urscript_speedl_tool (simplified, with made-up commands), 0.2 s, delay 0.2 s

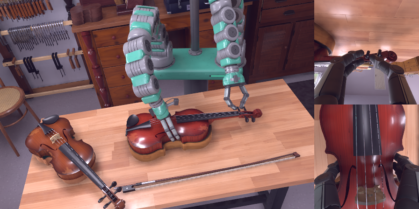R -31 900 835, 35 94 -5, 12 -10 -99, 117, tips 0 -67 146, 12 68 147, -12 67 147. L 261 878 912, 8 73 -68, 99 0 12, 12, tips 0 16 146, 12 -14 147, -12 -14 147. Camera 969, -7 67 74, 99 11 0

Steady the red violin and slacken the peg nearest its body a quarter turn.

right: speedl(in_tool([0.000, 0.000, 0.000, 0.00, 0.00, 0.00]), a=5)
right: rq_move(48)
right: set_thumb([0.000, 0.000, 0.000])
right: set_index([0.000, 0.000, 0.000])
right: set_middle([0.000, 0.000, 0.000])
left: speedl(in_tool([0.000, 0.000, 0.000, 0.00, 0.00, 0.00]), a=5)
left: rq_move(234)
left: set_thumb([0.000, -0.014, -0.001])
left: set_index([0.000, 0.014, -0.002])
left: set_middle([0.000, 0.013, 0.000])
